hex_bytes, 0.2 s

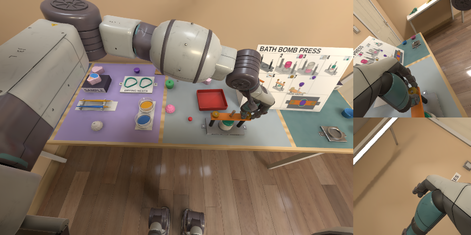R 465 -63 302, -73 -4 68, 68 -20 71, 119, tips 21 -14 152, 30 130 154, 6 130 155. L 300 468 302, -1 100 0, -98 -1 -17, 16, tips 27 -41 152, 35 -79 155, 7 -77 153. Base. Head 4 59. Camera 591, 0 85 52, 100 0 0

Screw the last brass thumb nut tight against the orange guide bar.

800800800800800800000800800800800800800800800800800800800816807ACEFDF8007F17FA800800800800800800800800800800800
